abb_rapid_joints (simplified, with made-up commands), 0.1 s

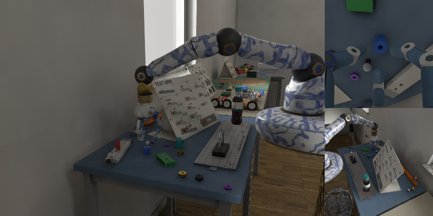R joints -36 68 -31 57 32 63 -13, 629 227 71, -1 -1 -100, 94 34 -1, 39, tips 0 -28 147, 24 14 147, -24 14 147. Torso joints 582. Base. Camera 163 1164 445, 38 -90 -24, -92 -39 -2
MoveAbsJ [-36.0,67.5,-31.5,57.1,32.3,63.4,-13.2], v10, fine, tool0;
g_MoveTo 39.5;
Set_thumb [0.0,-27.8,146.6];
Set_index [23.9,13.6,146.8];
Set_middle [-24.3,13.7,146.9];
Set_torso [581.7];
Set_base [0.0,0.0,0.0];

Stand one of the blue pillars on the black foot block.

MoveAbsJ [-35.8,68.4,-30.9,57.3,32.8,61.7,-13.6], v40, fine, tool0;
g_MoveTo 39.8;
Set_thumb [0.0,-28.0,146.7];
Set_index [24.3,13.7,146.9];
Set_middle [-24.7,13.8,147.0];
Set_base [0.1,0.0,0.0];
